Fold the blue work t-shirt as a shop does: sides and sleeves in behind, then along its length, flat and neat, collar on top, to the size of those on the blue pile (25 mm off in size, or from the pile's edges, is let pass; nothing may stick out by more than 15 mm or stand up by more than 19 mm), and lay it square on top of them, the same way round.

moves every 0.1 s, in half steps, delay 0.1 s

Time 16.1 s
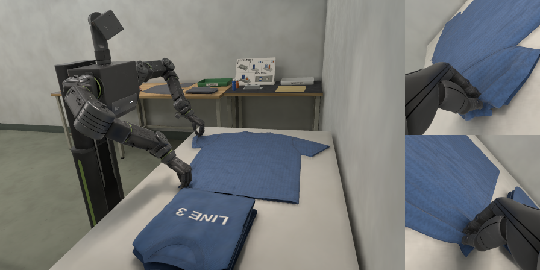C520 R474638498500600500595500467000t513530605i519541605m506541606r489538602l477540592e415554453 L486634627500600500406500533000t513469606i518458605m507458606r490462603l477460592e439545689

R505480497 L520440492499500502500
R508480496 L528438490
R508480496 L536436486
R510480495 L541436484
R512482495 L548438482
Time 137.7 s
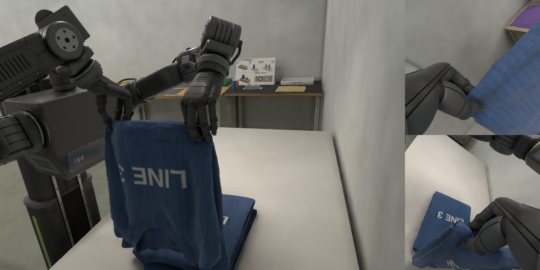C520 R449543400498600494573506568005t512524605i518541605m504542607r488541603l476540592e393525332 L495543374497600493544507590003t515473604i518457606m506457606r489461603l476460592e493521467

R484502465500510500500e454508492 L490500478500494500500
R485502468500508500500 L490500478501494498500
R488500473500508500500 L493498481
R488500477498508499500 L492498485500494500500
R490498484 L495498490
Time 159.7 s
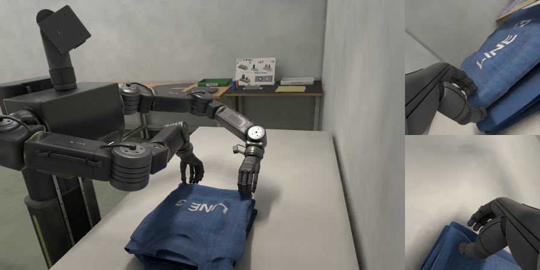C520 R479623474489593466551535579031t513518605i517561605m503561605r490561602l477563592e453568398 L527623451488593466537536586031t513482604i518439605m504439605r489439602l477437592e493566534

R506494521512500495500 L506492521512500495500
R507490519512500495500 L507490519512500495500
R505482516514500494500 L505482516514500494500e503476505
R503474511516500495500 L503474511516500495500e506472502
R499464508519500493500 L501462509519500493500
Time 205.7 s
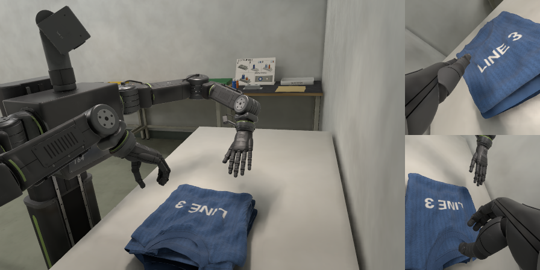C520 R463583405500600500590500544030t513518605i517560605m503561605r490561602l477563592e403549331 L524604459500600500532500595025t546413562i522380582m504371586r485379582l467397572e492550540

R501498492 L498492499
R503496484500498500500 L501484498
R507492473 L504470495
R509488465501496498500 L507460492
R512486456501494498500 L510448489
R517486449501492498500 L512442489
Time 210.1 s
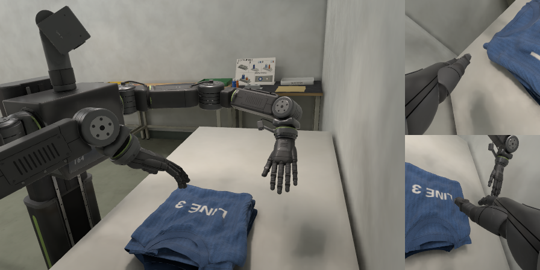C520 R470578385500600500586500552034t561570575i522613588m503620594r486605596l470588584e392548328 L548600427500600500532500595025t546413562i522380582m504371586r485379582l467397572e505551499

Rt493504498i500504496r500508493l499506494
R499498502t497501501i500503496
R503500503500504500500m500501499
R509500505499506502500m500501498r500502498
R515502507499510504500t500501499
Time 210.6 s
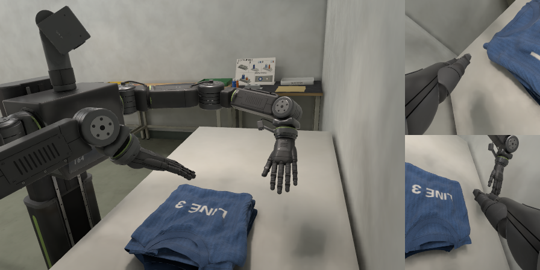C520 R470578385500600500586500551025t547587564i522620581m503630585r485622582l467603572e393548328 L548600427500600500532500595025t546413562i522380582m504371586r485379582l467397572e505551499

R520502509498514506500
R525504512499518508500t501500499m500501498
R529504514499520508500t500500499m500501498
R533506515499522510500m500501499
R535508515499524510500m500502497
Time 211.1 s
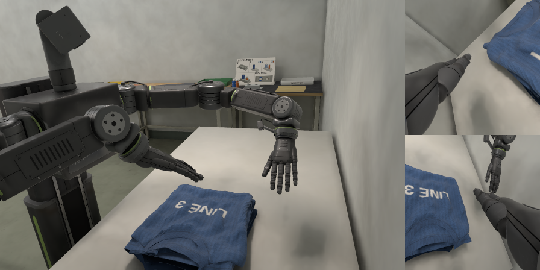C520 R474578387496600500590504543024t547587562i522620581m503627588r485622582l467603572e398548329 L548600427500600500532500595025t546413562i522380582m504371586r485379582l467397572e505551499

R539512517498526512500e557482520
R543516518498528512500e556470522
R546520519498530514500e560460528
R548522520498532514500e563458533
R550526520498532514500m500502497e564456537
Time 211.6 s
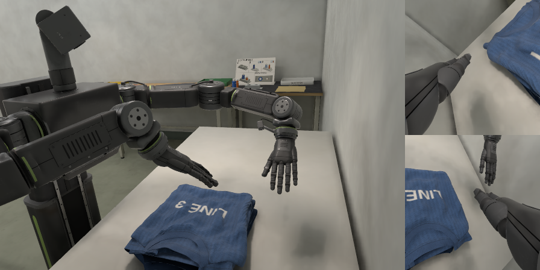C520 R482581390487599501596512527024t547587562i522620581m503627588r485622582l467603572e409544333 L548600427500600500532500595025t546413562i522380581m504371586r485379582l467397572e505551499

R551528518498532514500e561462539
R551532518498534514500e566472544
R551534518498534514500e563478546
R551538518498534514500e561482547
R549540518498532512500e563490552
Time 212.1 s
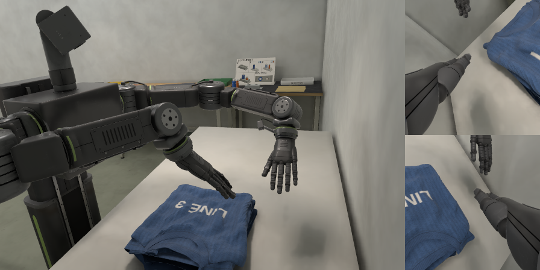C520 R492587394477597504597523505024t547587562i522620581m503627589r485622582l467603572e421537341 L548600427500600500532500595025t546413562i522380581m504371586r485379582l467397572e505551499

R549542518498532512500e559500551
R547544517498530512500e555500551
R543544516498530512500e556498556
R539544515498528512500e550502554
R537540514499526510500
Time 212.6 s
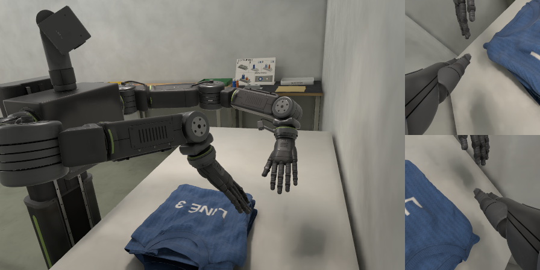C520 R501595397469595509593532484024t547587562i522620581m503627589r485622582l467603572e433535351 L549600427500600500532500595025t546413562i522380581m504371586r485379582l467397572e505551499

R534538513499522508500
R530536512499520508500
R524534510500518506500
R521528507500516506500
R515524505499512504500
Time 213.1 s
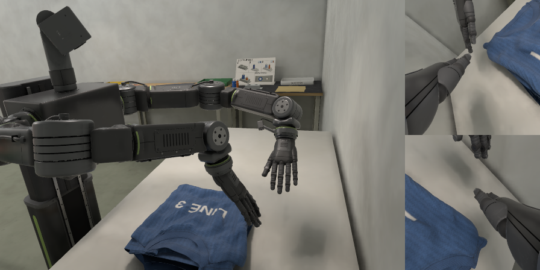C520 R509604400464592514587539469024t547587562i522620581m503627589r485622582l467603572e442539360 L549600427500600500532500595025t546413562i522380581m504371586r485379582l467397572e505551499

R510522503
R504522501
R500528500500502500500
R498536499
R496544499
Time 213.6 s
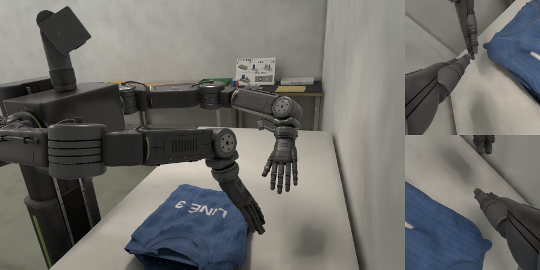C520 R511609400463592515585540465024t547587562i522620581m503627589r485622582l467603572e444542363 L549600427500600500532500595025t546413562i522380582m504371586r485379582l467397572e505551499

R498552499
R498556499
R496558499
R496554501
R496548501
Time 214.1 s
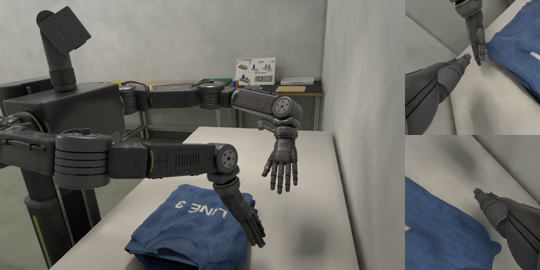C520 R511619400462591516584541465024t547587562i522620581m503627588r485622582l467603572e445548364 L549600427500600500532500595025t546413562i522380582m504371586r485379582l467397572e505551499

R498538499
R498530499
R498518499
hold
hold
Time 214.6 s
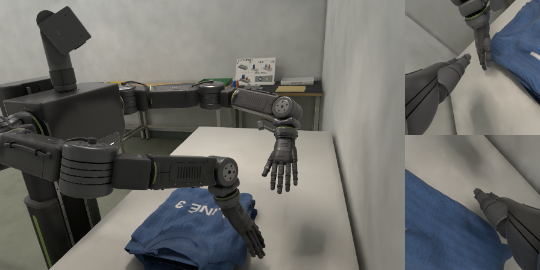C520 R511626401463591515584541465024t547587562i522620581m503627588r485622582l467603572e445552365 L549600427500600500532500595025t546413562i522380582m504371586r485379582l467397572e505551499

hold
hold
R494498500
R489498501
R487498502
R484498505
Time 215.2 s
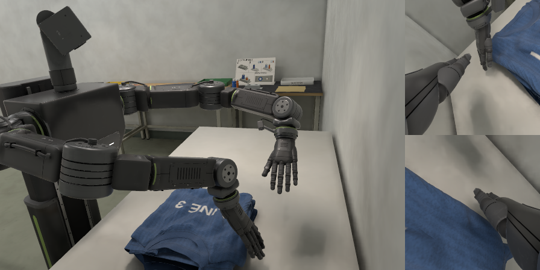C520 R510626401463592515584540465024t547587562i522620581m503627588r485622582l467603572e445551364 L549600427500600500532500595025t546413562i522380582m504371586r485379582l467397572e505551499

R481500507
R479500506
R477500507
R475498507
R475498507
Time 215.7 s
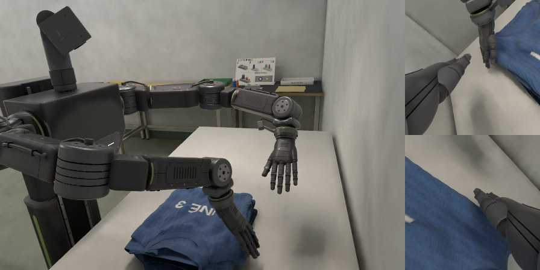C520 R507626402463592515585540465024t547587562i522620581m503627588r485622582l467603572e444551363 L549600427500600500532500595025t546413562i522380581m504371586r485379582l467397572e505551499

R475498507
R477498507
R477498507
R479500508
R479500506
